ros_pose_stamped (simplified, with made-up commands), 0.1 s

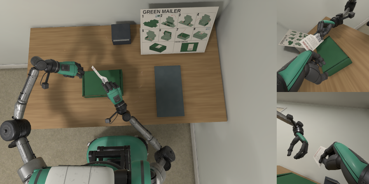R 556 -13 964, 79 55 -27, 32 0 95, 0, tips 10 55 118, 20 41 120, 6 45 63, -10 43 56, -22 42 51. L 602 140 951, 0 0 -100, -3 100 0, 26, tips 15 -26 124, 21 -67 126, 4 -67 126, -12 -68 122, -27 -70 109. Base. Camera 324 -196 1928, 18 -1 -98, -3 -100 0
right_pose: {position: {x: 0.5557, y: -0.0132, z: 0.9640}, orientation: {x: 0.431, y: 0.669, z: 0.560, w: 0.230}}
right_gripper: {position: 0.0000}
right_thumb: {thumb_x: 0.0102, thumb_y: 0.0547, thumb_z: 0.1180}
right_index: {index_x: 0.0199, index_y: 0.0411, index_z: 0.1196}
right_middle: {middle_x: 0.0063, middle_y: 0.0452, middle_z: 0.0627}
right_ring: {ring_x: -0.0100, ring_y: 0.0432, ring_z: 0.0557}
right_little: {little_x: -0.0218, little_y: 0.0418, little_z: 0.0511}
left_pose: {position: {x: 0.6022, y: 0.1399, z: 0.9508}, orientation: {x: -0.013, y: 1.000, z: -0.002, w: 0.002}}
left_gripper: {position: 0.0259}
left_thumb: {thumb_x: 0.0151, thumb_y: -0.0263, thumb_z: 0.1239}
left_index: {index_x: 0.0211, index_y: -0.0673, index_z: 0.1255}
left_middle: {middle_x: 0.0042, middle_y: -0.0673, middle_z: 0.1255}
left_ring: {ring_x: -0.0123, ring_y: -0.0675, ring_z: 0.1218}
left_little: {little_x: -0.0273, little_y: -0.0701, little_z: 0.1091}
base: {forward: 0.0000, left: 0.0000, turn_left: 0.000}

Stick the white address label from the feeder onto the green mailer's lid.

right_pose: {position: {x: 0.5582, y: -0.0140, z: 0.9632}, orientation: {x: 0.430, y: 0.670, z: 0.559, w: 0.230}}
right_gripper: {position: 0.0005}
right_thumb: {thumb_x: 0.0167, thumb_y: 0.0589, thumb_z: 0.1167}
right_index: {index_x: 0.0198, index_y: 0.0373, index_z: 0.1178}
right_middle: {middle_x: 0.0064, middle_y: 0.0448, middle_z: 0.0627}
right_ring: {ring_x: -0.0101, ring_y: 0.0435, ring_z: 0.0555}
right_little: {little_x: -0.0214, little_y: 0.0417, little_z: 0.0511}
left_pose: {position: {x: 0.6030, y: 0.1398, z: 0.9503}, orientation: {x: -0.013, y: 1.000, z: -0.002, w: 0.002}}
left_gripper: {position: 0.0258}
left_thumb: {thumb_x: 0.0152, thumb_y: -0.0262, thumb_z: 0.1239}
left_index: {index_x: 0.0210, index_y: -0.0666, index_z: 0.1252}
left_ring: {ring_x: -0.0124, ring_y: -0.0681, ring_z: 0.1217}
left_little: {little_x: -0.0273, little_y: -0.0696, little_z: 0.1090}
base: {forward: 0.0001, left: 0.0000, turn_left: 0.000}
